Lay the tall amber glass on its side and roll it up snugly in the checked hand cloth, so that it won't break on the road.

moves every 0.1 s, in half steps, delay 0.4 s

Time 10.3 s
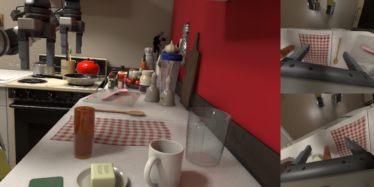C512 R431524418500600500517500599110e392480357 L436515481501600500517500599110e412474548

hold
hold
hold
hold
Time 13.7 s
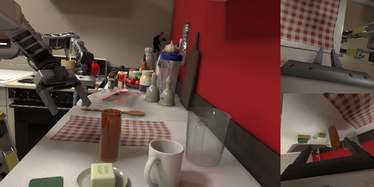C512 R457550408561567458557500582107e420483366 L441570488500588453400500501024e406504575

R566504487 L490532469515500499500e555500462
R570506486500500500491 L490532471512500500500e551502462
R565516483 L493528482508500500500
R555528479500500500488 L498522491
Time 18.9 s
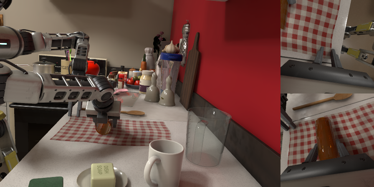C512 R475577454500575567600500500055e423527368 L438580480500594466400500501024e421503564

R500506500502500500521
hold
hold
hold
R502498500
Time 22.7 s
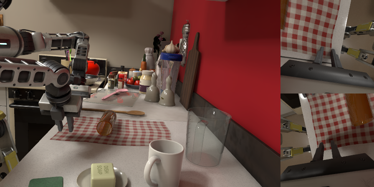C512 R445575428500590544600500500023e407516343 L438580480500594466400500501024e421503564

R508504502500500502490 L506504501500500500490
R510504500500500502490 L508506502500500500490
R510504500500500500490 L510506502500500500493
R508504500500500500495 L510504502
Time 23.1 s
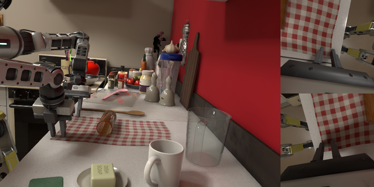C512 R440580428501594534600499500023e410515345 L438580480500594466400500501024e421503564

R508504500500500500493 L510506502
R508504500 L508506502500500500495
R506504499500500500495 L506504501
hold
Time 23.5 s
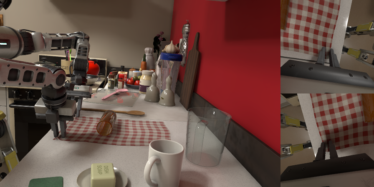C512 R442580428500594534600500500013e410515346 L439580480500594466400500501009e422503564

hold
hold
R504488501 L504488501
R506472501 L506468501
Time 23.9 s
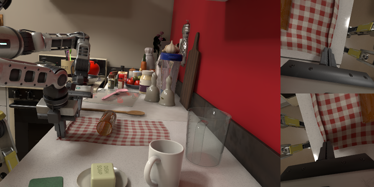C512 R443580428500594534600500500002e411515346 L441580480500594465400500501002e422503564

R508454500 L510448500
R512444500 L514436501
R522438501 L527430499
R533434501 L539426500e500468492
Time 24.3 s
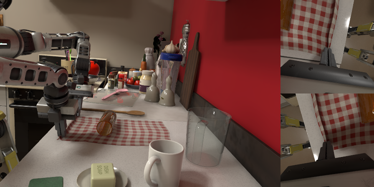C512 R443578428500594534600500499002e411515346 L441578480500594466400500500002e422503564

R545434499 L553428501
R557438500 L567432500
R569448500 L582446501
R580460500 L594460499
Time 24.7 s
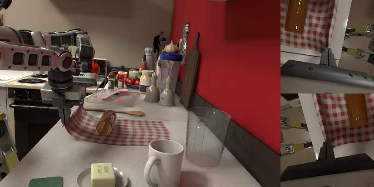C512 R447566428500594534600500499002e411510346 L446564480500594466400500500002e420498565

R590478500 L602484501
R592496501 L604506501e540498453
R586518499 L596530502e540510453
R578536500 L584550501
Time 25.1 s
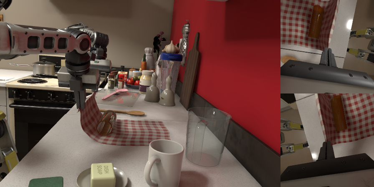C512 R460553428500594534600500500002e415505351 L461551480499594466400500501002e423493561

R562554499 L561568500
R545564499 L539576500
R520564500 L512574500
R502558500 L494566501
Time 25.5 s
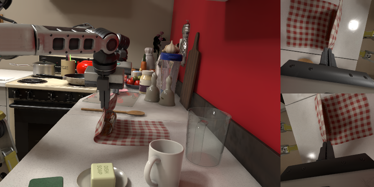C512 R479554428500594534600500500002e423505362 L482553480499594465400499501002e431493551

R488544498 L479548502
R482530498e495506487 L473530501
R485514501 L482514500
hold
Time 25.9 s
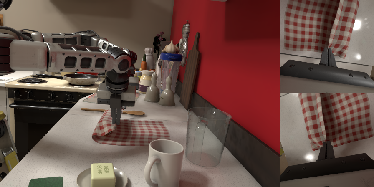C512 R487566428500594534600500500002e427512370 L489569480499594466400500501002e436501546

L498502502
R500500498
hold
hold
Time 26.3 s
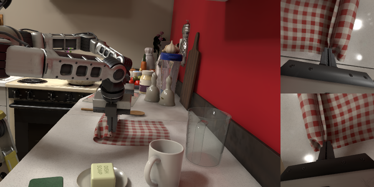C512 R484572428501594534600500500002e425514367 L485574480500594465400500501002e435503548

R500502500500500500520 L500500500502500500520
hold
R500500500
hold
R500494500 L502492502
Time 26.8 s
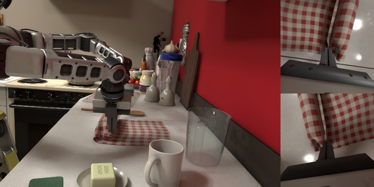C512 R484572428500594534600500500002e425514367 L484574480500594465400500501002e435503548

R500486500 L501478504
R500472498 L501460506
R499454496 L499446506
R496442491 L500446502501498494505
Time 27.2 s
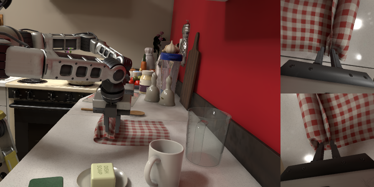C512 R484572428500594534600500499022e425514367 L484574480500594466400500501022e436503548

R492440488 L500458490504496482500
R483446484500500500520 L503470478507494469513e489464504
R468454477 L502472470511494459500
R455464470500500500538 L501470464512492451511
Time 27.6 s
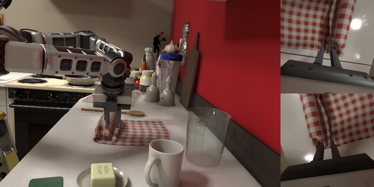C512 R484566428500594534600500499022e425511366 L485567481500594466400500501022e434500549

R446470464 L500472459514490444500
R438476463500500502523 L499476455515490438511
R438478463 L500478453513488435500
R442480463500498500522 L502480453513488435510
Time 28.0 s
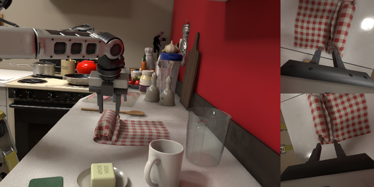C512 R480554424501594534600500499042e422506361 L485559477521593471402521497035e432493550

R449482469 L502484453513488435500
R462486476500500502500 L499486455513490439508
R477490485e481492484 L496488458509492445500
R487494493e489494492 L497492467508492453505
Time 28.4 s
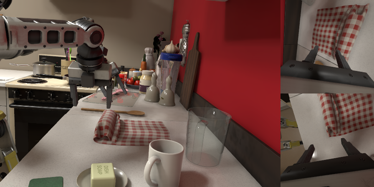C512 R467549416501594534600500499088e414503349 L484553468561577484421561495057e434485542

Re496498497 L495494474508492463500
L497494483507494475500
L500496492
L500500500500500498500
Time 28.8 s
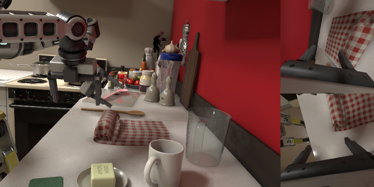C512 R459545411501594534600500500110e407502343 L484551458590544495456590498075e443489522

R500500500
hold
L500502500
L498506500
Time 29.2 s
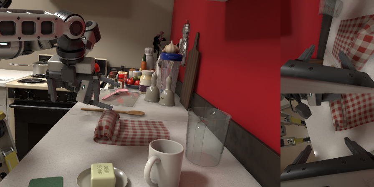C512 R458545411500594534600500500110e406502342 L483549454597526500474597500080e445493510

L496514499
L494522499
L494528501
L492528500
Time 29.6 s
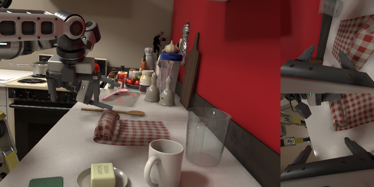C512 R458545411500594534600500500110e406502342 L483550454597526500474597500080e445493511

L502522500
L520518500e501502496
L541518500
L557516502
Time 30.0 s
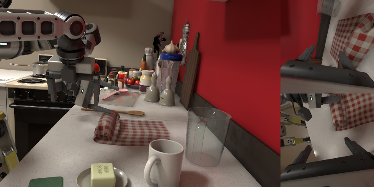C512 R458545411500594534600500500110e406502342 L482554454597526500474597500080e446496509

L571518503
L579520502
L585524501
L590524500
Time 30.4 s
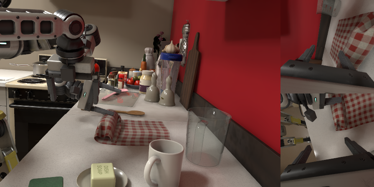C512 R458545411500594534600500500110e406502342 L486555454597524500476597500078e446496509

L594524501
L596526502e504528482
L594526501e503530474
L587526502
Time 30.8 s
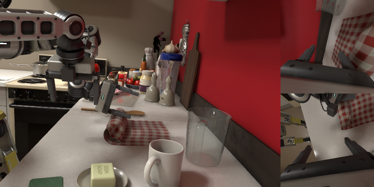C512 R458545411500594534600500500110e406502342 L503557454597525500475597500078e446498510

L580524500
L571522501
L561520500
L549516500
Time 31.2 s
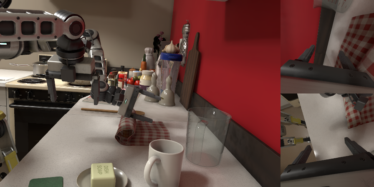C512 R458545411500594534600500500110e406502342 L523559454596526500474596500080e447502507

L533510501
L516504499
L506492499
L506476499
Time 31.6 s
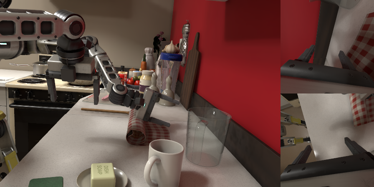C512 R458545411500594534600500500110e406502342 L539562454596528500472596500080e447509501

L494466501
L469466500
L443472500e500450531
L420474500e497446534
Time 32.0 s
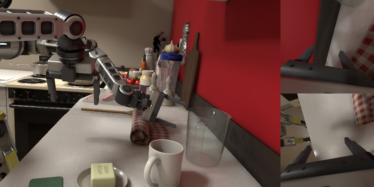C512 R458545411500594534600500500110e406502342 L543562454596528500472596500080e446512499

L410478500e495452534
L410480500e494460527
L424482501e494468519
L447488501
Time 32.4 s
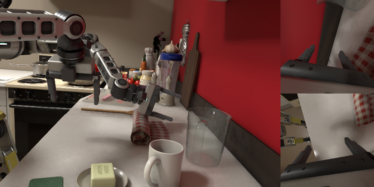C512 R458545411500594534600500500110e406502342 L537555454597526499474597500080e447504504

L471494500
L490498500
L498500500
hold
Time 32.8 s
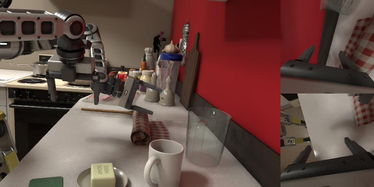C512 R458545411500594534600500500110e406502342 L519551454597526499474597500080e446495510

hold
L498504500
L498510500
L494518501
L492524500
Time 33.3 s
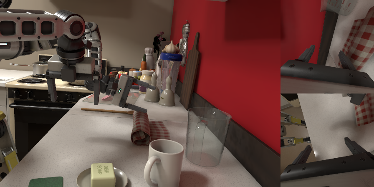C512 R458545411500594534600500500110e406502342 L515550454597526500474597500080e445494511

L492526500
L496524501
L510518500
L529518500
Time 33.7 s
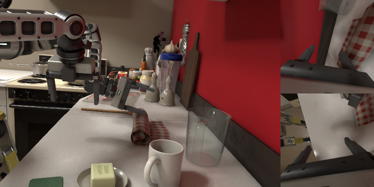C512 R458545411500594534600500500110e406502342 L514553454597526500474597500080e445495510

L551518500
L566520499
L576520499e503524476
L582526501
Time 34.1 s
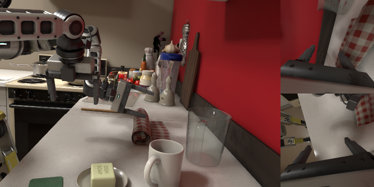C512 R458545411500594534600500500110e406502342 L515555454597524500476597500078e446498510

L584528499
L582526499
L576524499
L570524498
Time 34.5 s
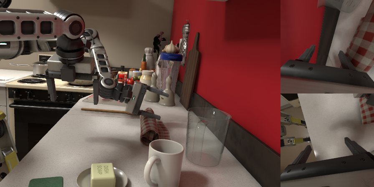C512 R458545411500594534600500500110e406502342 L530556454597525500475597500079e447501507

L556522497
L541518498
L523516499
L507514497
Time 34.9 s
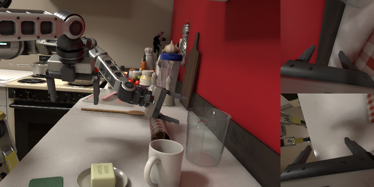C512 R458545411500594534600500500110e406502342 L547558454597526500474597500079e446511499

hold
hold
L502506498
L502498498
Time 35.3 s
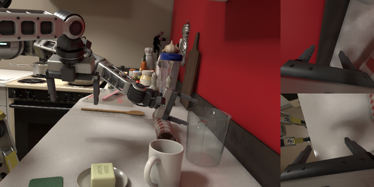C512 R458545411500594534600500500110e406502342 L555559454596527500473596500080e444520489

L502482498
L498466500501500496507
L480462500
L455468499
L443472500500500500508e508432551
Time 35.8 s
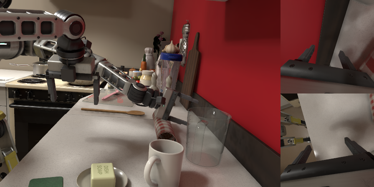C512 R458545411500594534600500500110e406502342 L555559454596527500473596500080e444520489

L426470501e502428547
L410466502500500500508
L398462501
L392460500500500500507
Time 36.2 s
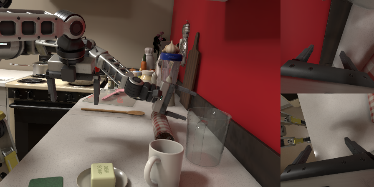C512 R458545411500594534600500500110e406502342 L550552454597526500474597500087e446510497

L396462499e483440531
L408466499
L431474500
L455484501
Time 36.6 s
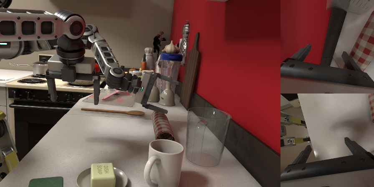C512 R458545411500594534600500500110e406502342 L532545454597526499474597500103e446495508

L477492501
hold
hold
hold
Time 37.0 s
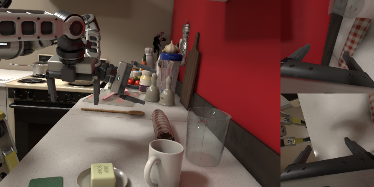C512 R458545411500594534600500500110e406502342 L512538454597525499475597500110e443485513

hold
hold
hold
hold
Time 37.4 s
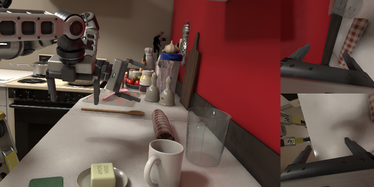C512 R458545411500594534600500500110e406502342 L509537454597526499474597500110e442484514

hold
hold
hold
hold
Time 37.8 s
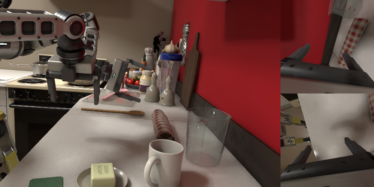C512 R458545411500594534600500500110e406502342 L509537454597526499474597500110e442484514

hold
hold
hold
hold
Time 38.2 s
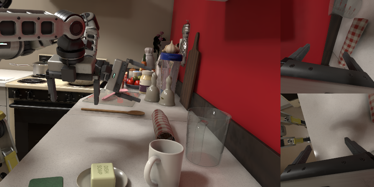C512 R458545411500594534600500500110e406502342 L509537454597526499474597500110e442484514

done
